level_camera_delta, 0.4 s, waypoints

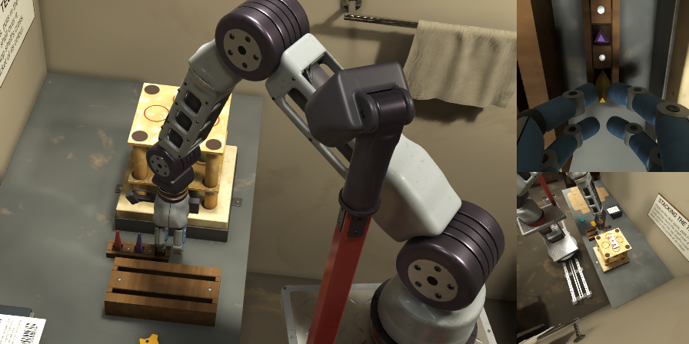R -64 1240 1021, 0 100 0, 7 0 100, 8, tips 18 -12 147, 18 12 147, -18 11 147, -18 -11 147. Base. Camera 2054, 7 70 71, 100 -9 0

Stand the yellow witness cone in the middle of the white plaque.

R500500500500500500492t500503499i500494498m500493498r500506498 B500500500
